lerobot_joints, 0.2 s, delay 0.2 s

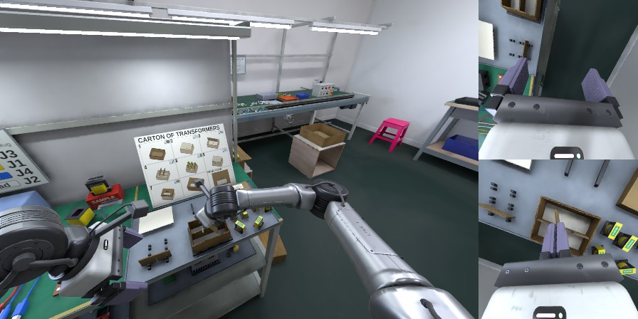R joints 72 50 -71 114 -125 78 52, 568 -223 123, 54 9 -84, 17 -99 0, 2. L joints 90 24 -72 100 -79 85 -26, 485 -10 253, -4 -41 -91, -97 24 -6, 94. Torso joints 381. Base. Camera 224 -61 609, 61 -57 -55, -69 -73 0
{"right_j1.pos": 71.7, "right_j2.pos": 50.4, "right_j3.pos": -71.4, "right_j4.pos": 113.7, "right_j5.pos": -124.7, "right_j6.pos": 77.8, "right_j7.pos": 51.9, "right_grip.pos": 2, "left_j1.pos": 90.0, "left_j2.pos": 23.5, "left_j3.pos": -71.6, "left_j4.pos": 100.5, "left_j5.pos": -79.0, "left_j6.pos": 84.8, "left_j7.pos": -26.3, "left_grip.pos": 100, "t1.pos": 381.1, "forward.pos": 0.0, "left.pos": 0.0, "turn_left.pos": 0.0}

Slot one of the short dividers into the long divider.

{"right_j1.pos": 70.7, "right_j2.pos": 52.2, "right_j3.pos": -71.0, "right_j4.pos": 115.4, "right_j5.pos": -127.0, "right_j6.pos": 81.7, "right_j7.pos": 59.7, "right_grip.pos": 3, "left_j1.pos": 90.0, "left_j2.pos": 23.5, "left_j3.pos": -71.6, "left_j4.pos": 100.4, "left_j5.pos": -79.0, "left_j6.pos": 84.9, "left_j7.pos": -26.3, "left_grip.pos": 100, "t1.pos": 381.1, "forward.pos": 0.0, "left.pos": 0.0, "turn_left.pos": 0.0}
